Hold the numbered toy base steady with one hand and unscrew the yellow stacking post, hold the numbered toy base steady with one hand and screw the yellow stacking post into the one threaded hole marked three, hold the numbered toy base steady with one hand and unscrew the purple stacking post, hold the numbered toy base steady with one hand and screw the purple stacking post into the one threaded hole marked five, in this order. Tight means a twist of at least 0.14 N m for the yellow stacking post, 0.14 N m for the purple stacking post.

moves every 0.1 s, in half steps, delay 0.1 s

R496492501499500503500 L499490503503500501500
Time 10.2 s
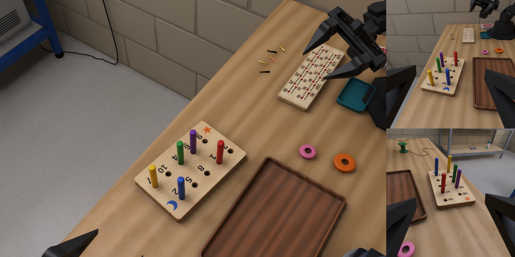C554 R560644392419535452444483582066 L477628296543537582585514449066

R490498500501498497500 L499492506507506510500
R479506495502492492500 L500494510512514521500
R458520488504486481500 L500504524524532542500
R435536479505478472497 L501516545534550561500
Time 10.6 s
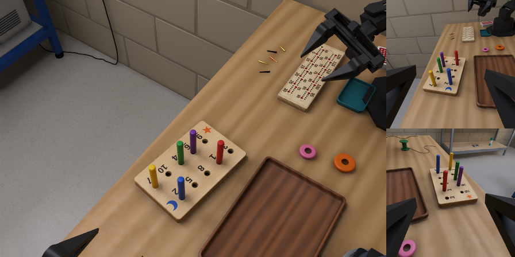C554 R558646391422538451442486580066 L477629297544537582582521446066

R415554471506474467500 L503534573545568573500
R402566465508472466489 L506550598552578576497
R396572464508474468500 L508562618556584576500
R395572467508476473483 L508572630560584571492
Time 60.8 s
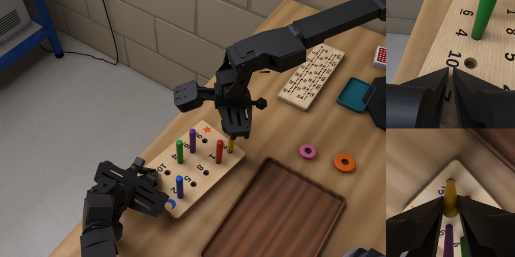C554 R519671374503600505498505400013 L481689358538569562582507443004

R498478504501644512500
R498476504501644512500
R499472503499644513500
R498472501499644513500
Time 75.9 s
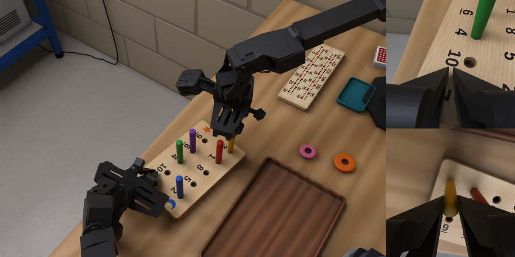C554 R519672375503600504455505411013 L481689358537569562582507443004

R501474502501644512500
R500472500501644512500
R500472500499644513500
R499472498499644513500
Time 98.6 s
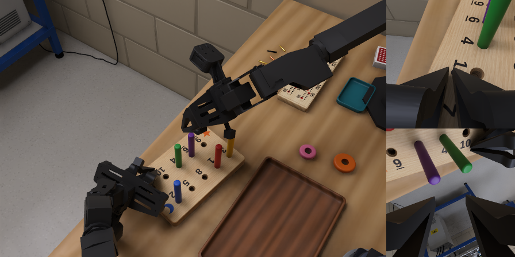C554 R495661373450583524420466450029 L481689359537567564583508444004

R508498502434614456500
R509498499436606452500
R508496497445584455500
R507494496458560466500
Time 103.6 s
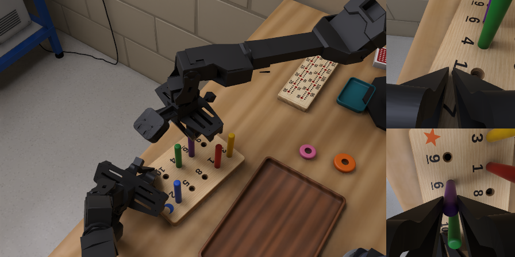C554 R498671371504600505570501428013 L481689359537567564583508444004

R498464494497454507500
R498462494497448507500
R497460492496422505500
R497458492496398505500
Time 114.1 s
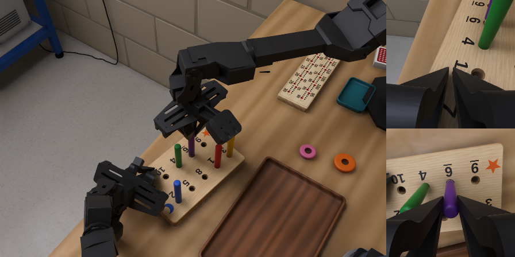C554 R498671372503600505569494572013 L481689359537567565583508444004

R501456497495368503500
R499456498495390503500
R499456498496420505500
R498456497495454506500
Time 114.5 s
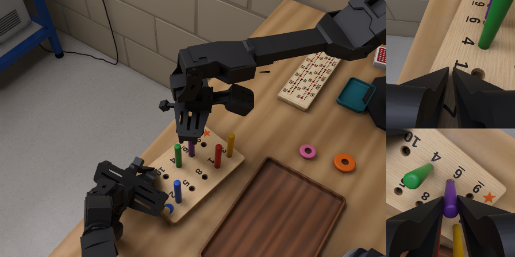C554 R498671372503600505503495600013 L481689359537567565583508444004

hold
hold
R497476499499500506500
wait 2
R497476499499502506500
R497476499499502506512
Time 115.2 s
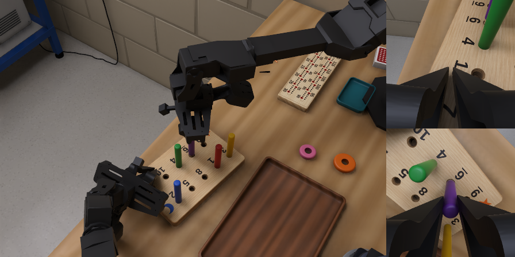C554 R498671372503600504489496599013 L481689359537567565583508444004

hold
hold
hold
hold
R496468498498514508500
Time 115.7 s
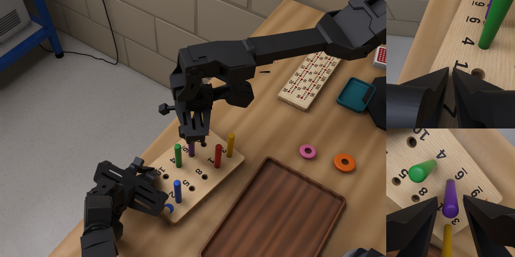C554 R498671372503600504490496599025 L481689359537567565583508445004

R497458495497534509500
R496458493498570511500
R496462491498602511500
R496468491500624510500
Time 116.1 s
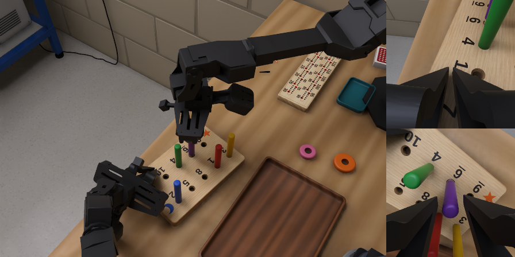C554 R498670372503600504516495599025 L481689359537567565583508445004

R493478490500634510500
R494484492501638509500
R494488492501638509500
R494488495503638508500
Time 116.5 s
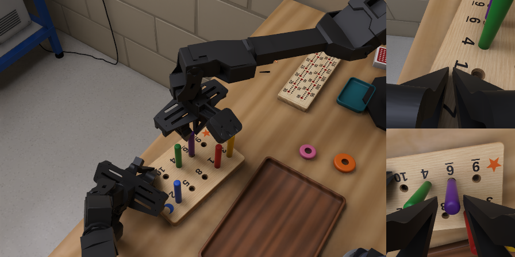C554 R498670371503600504583496556025 L481689359537567565583508445004

R494484495501638509500
R493484497503638508500
R494482499501638509500
R494484502503638508500
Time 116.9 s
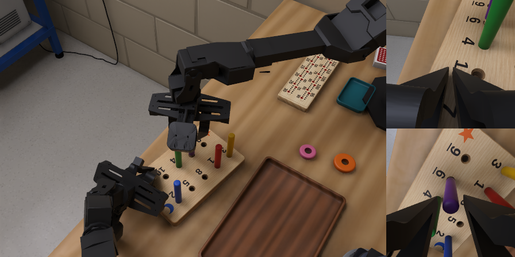C554 R498670371503600504594498466025 L481689359537567565583508445004

R494482502502640511500
R493484504504640509500
R493484504502640511500
R495480506501640509500
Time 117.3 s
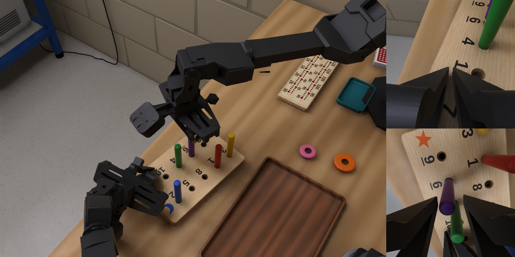C554 R498670371503600504537503407025 L481689359537567565583508445004

R497476507501640509500
R497468507501640512500
R496460505501640512500
R497458502499640513500
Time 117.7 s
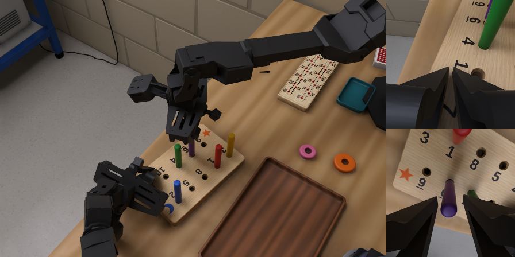C554 R498670372504600504455505411025 L481689359537567565583508445004

R498458504499640513500
R498458504500640514500
R499458503500640514500
R498456501500638514500
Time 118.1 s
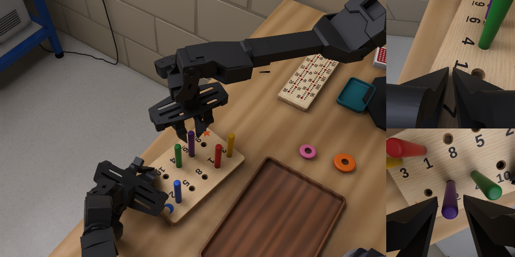C554 R498671372504600504403505475025 L481689359537567565583508445004

R499456498500634514500
R499456498499614513500
R496456498499586513500
R496456498498550511500
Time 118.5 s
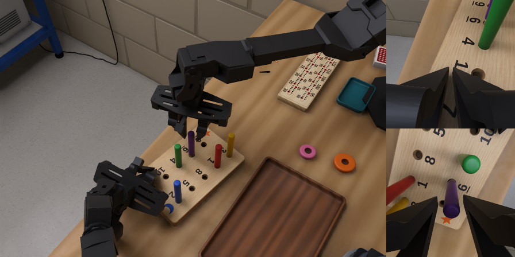C554 R498671372504600504408502540025 L481689359537567565583508445004

R496458498498524511500
hold
hold
R496456498497500509475
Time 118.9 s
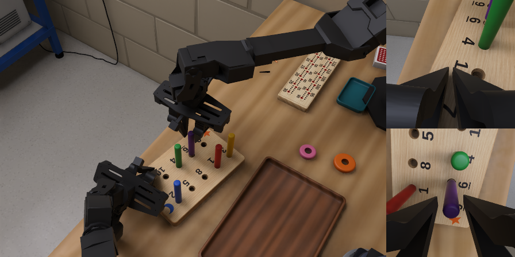C554 R498671372504600504415501553025 L481689359537567565583508445004

hold
hold
hold
hold
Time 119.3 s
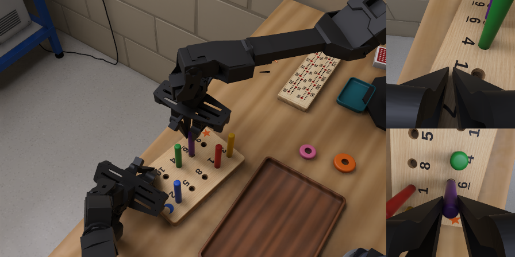C554 R498671372504600504416501554013 L481689359537567565583508445004

R496456498498484508500
R496454498497464507500
R494460499496428505500
R492464498495398503500
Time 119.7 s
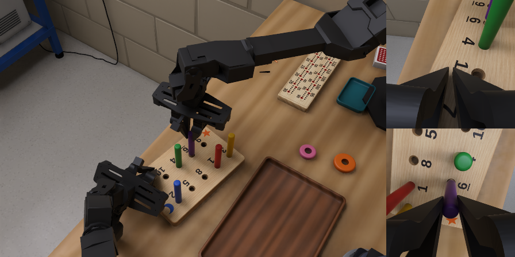C554 R498671372504600504407502537013 L481689359537567565583508445004

R492472498496378501500
R492478498496368501500
R492478498496364501500
R491478497496362501500
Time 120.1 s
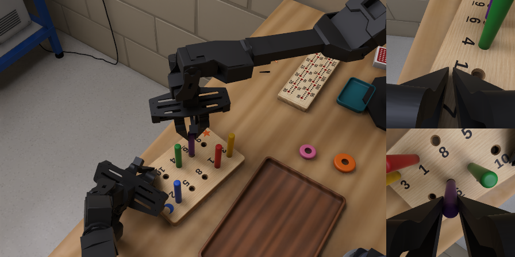C554 R498670372504600504404505472013 L481689359537567565583508445004

R492478496496364501500
R494478495496364501500
R494478495496364501500
R494478492496362501500
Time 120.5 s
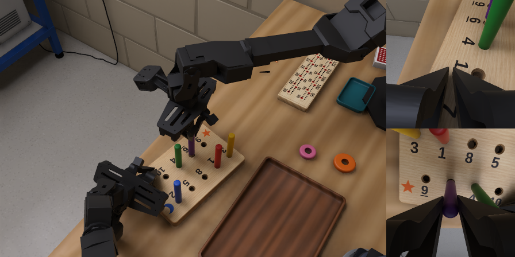C554 R498670372504600504466505406013 L481689359537567565583508445004

R494478492496362501500
R496478491496364501500
R497474492496362501500
R500468493496362501500
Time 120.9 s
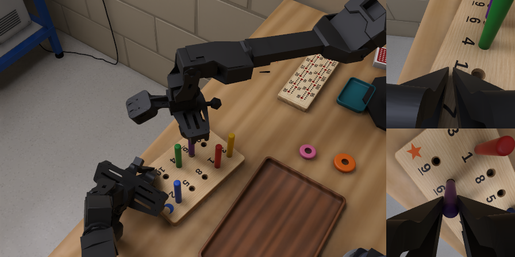C554 R498670372503600504546502411013 L481689359537567565583508445004

R502462492498362501500
R500456493502364503500
R501464494519372499500
R501474494540382499500
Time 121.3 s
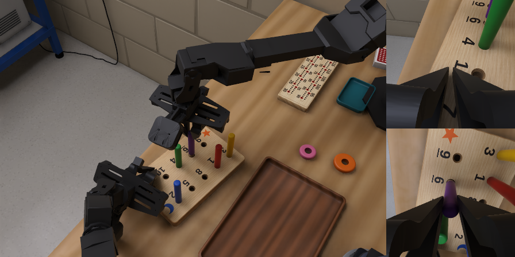C554 R498670371503600508596500472013 L481689359537567565583508445004

R498468497567398506500
R496456498586412512500
R496454498578418519500
R496456498560418520500
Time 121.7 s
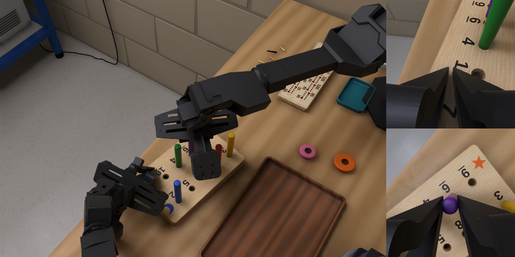C554 R498669372487588545596500528013 L481689359537567565583508445004

R494460499533414516500
R494464502517412510500
R494464502504412507500
R496468501498410504500
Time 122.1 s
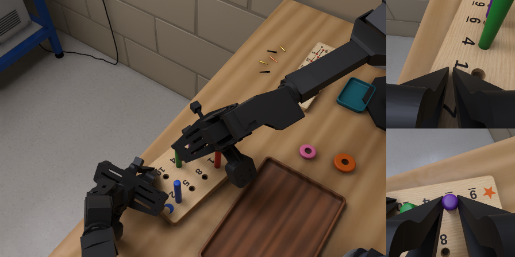C554 R497669372464581547575495566013 L481689359537567565583508445004

R498470501495412503500
R498472501493412504500
R499472498493414504500
R501472497492418503500
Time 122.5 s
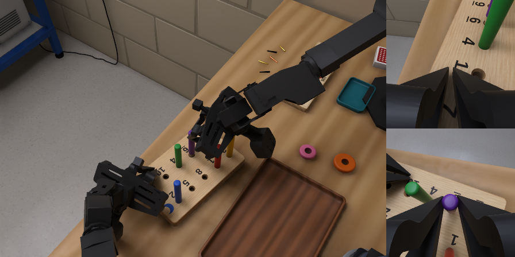C554 R497670372447582519525494597013 L481689359537567565583508445004

R501464497493432504500
R499454496492448506500
R496444498491470508500
R491436497
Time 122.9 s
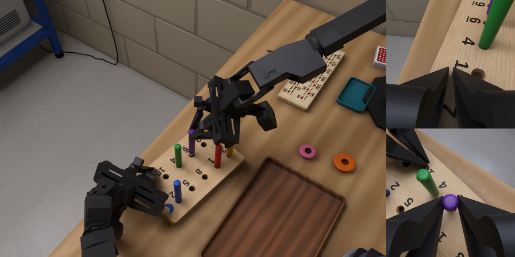C554 R498670371445584500492495600013 L481689359537567565583508445004

R491440497
R491446497495500511500
R491448497
hold
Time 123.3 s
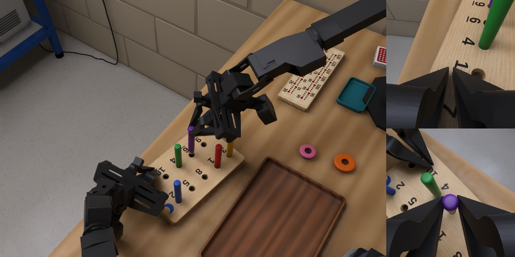C554 R498668371446584497489497599013 L481689359537567565583508445004

hold
R492448488497498509500
R493444476497496509500
R493448454498492508500
R494460431499490506500
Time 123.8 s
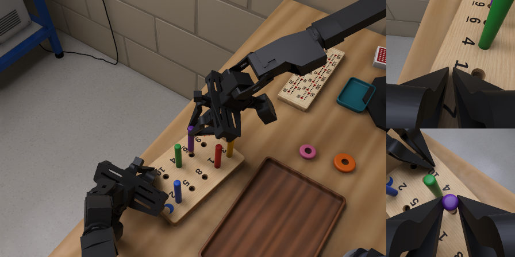C554 R497666370445584496488497599013 L481689359537567565583508445004

R493472415499488503500
R491488409499488503500
R490496417499490503500
R492500431499490506500
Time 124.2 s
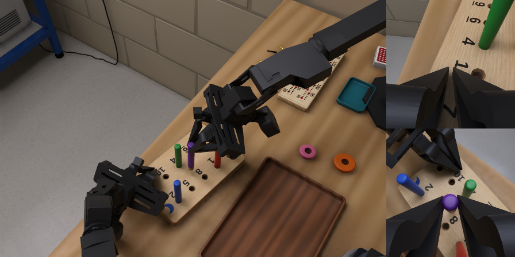C554 R497665356446584493482497598013 L481689359537567565583508445004

R493500451
R494498470498496504500
R492492481
hold
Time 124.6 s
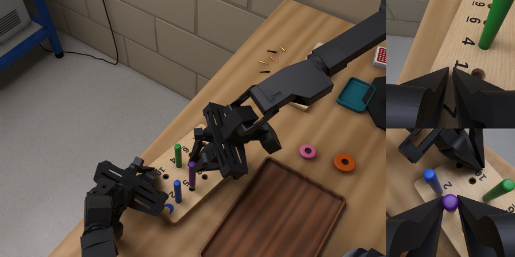C554 R498668350447584492479496598013 L481689359537567565583508445004

hold
hold
R492484496
R493490497497500507500
R493494497
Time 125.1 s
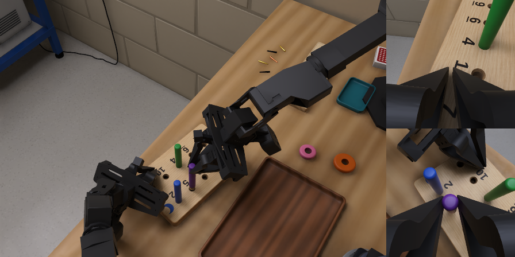C554 R498669350447584491479496598013 L481689359537567565583508445004

R494498499
R497500499
R497500499
hold
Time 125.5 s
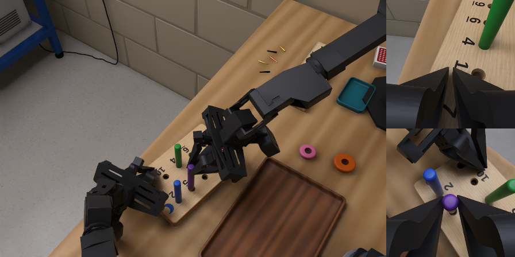C554 R497670350446583491479497598013 L481689359537567565583508445004

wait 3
R500494500500500500500
R501496502
R501498502502504499500
R497490499501520502500
R493482497501540504500
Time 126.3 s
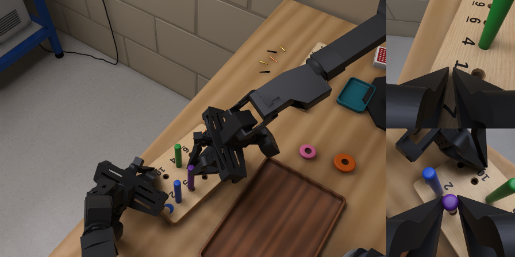C554 R497670350445583491479497598013 L481689359537567565583508445004

R493480497502552506500
R492478496501554509500
R491462494501538512500
R488446493497518514500
